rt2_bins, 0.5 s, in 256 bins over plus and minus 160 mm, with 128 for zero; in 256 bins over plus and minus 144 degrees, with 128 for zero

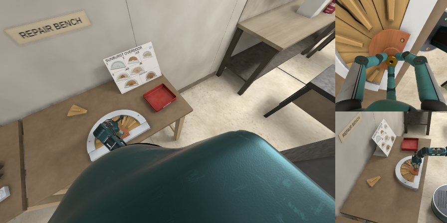R 511 66 916, 0 0 -100, -96 29 0, 23, tips 0 -19 152, 17 10 151, -18 10 152. Base. Head -37 61. Camera 83 -40 1719, 39 -30 -87, -60 -80 0

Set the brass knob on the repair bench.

0 128 128 134 128 128 128 241 128 128 128 128 129 128 128 128 127 128 128 128 128 128
